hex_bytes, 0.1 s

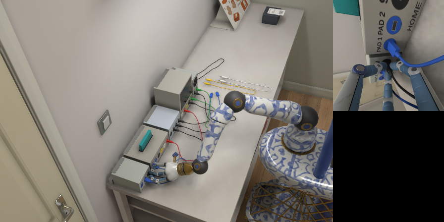R -179 1420 983, -90 41 14, 29 82 -48, 6, tips 0 -12 143, 10 6 144, -9 4 144. Base. Camera 2287, -6 71 70, 100 8 0

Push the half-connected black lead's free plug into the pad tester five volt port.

7FC8027FD800800800F3E8007DC80E83482181B7C881F81C800800800
